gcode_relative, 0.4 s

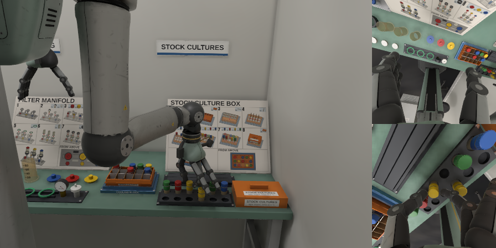R 305 -443 59, 0 1 -100, -84 -54 -1, 25, tips 0 -22 144, 23 102 129, 0 21 147, -23 103 129. L 485 13 334, 0 0 -100, 0 -100 0, 126, tips 0 76 145, 23 -74 147, 0 -74 147, -23 -74 147. Base. Camera -487 -270 529, 93 -18 -32, -19 -98 1

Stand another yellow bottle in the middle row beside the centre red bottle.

T1 G91 G1 X0.0 Y0.3 Z6.1 A0.0 B0.0 C-0.5 S4.9
T1 M100 (thumb) 0.0 0.1 0.0
T1 M100 (middle) 0.0 -2.0 -0.9
